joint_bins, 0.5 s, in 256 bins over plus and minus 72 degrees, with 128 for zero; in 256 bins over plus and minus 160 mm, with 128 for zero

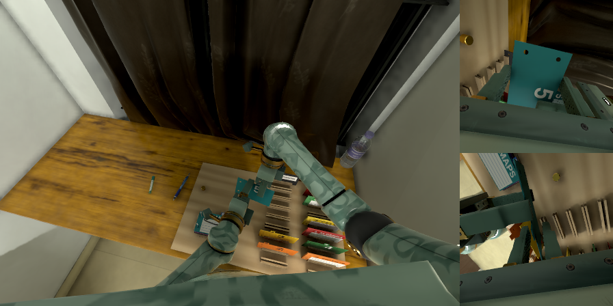R joints 26 12 -31 81 88 -135 21, 388 -137 933, -27 15 -95, 83 -47 -30, 20. L joints 1 -2 -48 73 -76 -21 1, 396 -94 914, 82 -48 -30, 27 -14 95, 75. Torso joints 512. Base. Camera 96 -6 1541, 60 -5 -80, -9 -100 0

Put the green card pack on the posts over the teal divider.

124 139 135 141 138 118 128 46 132 137 120 144 213 100 74 168 128 128 128 128
